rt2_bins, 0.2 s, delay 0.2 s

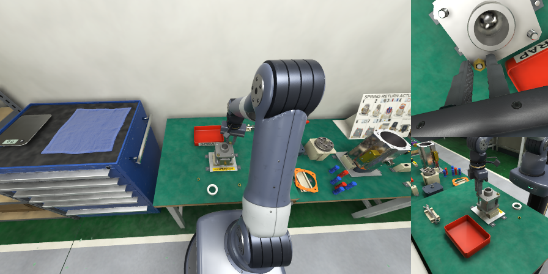R 491 -4 144, 0 0 -100, 26 96 0, 19. Base. Head -3 50. Camera 18 150 753, 64 -3 -77, -5 -100 0

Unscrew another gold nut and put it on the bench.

0 128 128 128 128 128 43 210 128 128 128 128 128
